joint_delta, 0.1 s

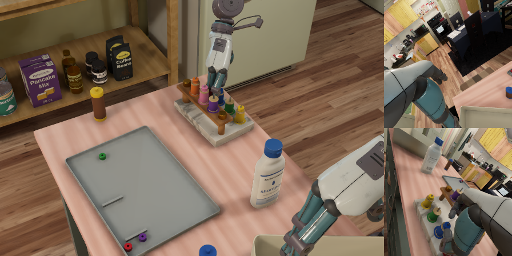R joints 87 105 -100 110 128 -37 -68, 422 -574 956, 6 5 -100, 71 69 8, 17, tips 24 32 133, 26 83 135, 9 54 92. L joints 105 46 -63 112 66 -97 58, 687 157 1330, 0 0 -100, -100 0 0, 119, tips 22 14 152, 30 -130 154, 6 -130 154. Torso joints 533. Base. Camera 1052 411 1886, -35 -64 -68, -88 47 2

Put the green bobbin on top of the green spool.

R517524540521474458550499t500501500i500500500m500500500 L503500502501501498500500 T499 B500500500
